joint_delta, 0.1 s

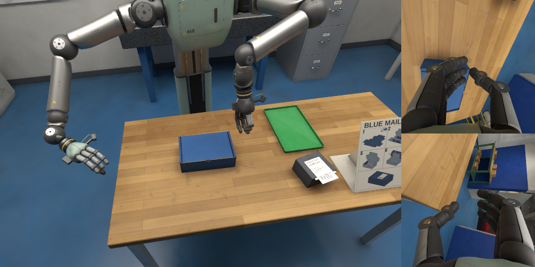R joints 23 83 -72 69 26 53 76, 514 -551 166, 69 63 -35, 25 25 94, 35, tips 0 -27 145, 23 25 147, 0 26 147, -23 26 147. L joints 96 20 -110 110 -71 -21 -3, 523 56 180, 35 0 -94, 94 -3 35, 3, tips 0 11 145, 23 -10 147, 0 -10 147, -23 -10 147. Torso joints 829. Base. Camera 1116 -305 869, -67 18 -72, 30 95 -4

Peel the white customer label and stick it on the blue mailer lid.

R500502499503499498499501t500500501i500500500m500500500r500499501 L500501500501501500499500t500500500i500500500m500500500r500500500 B514518563
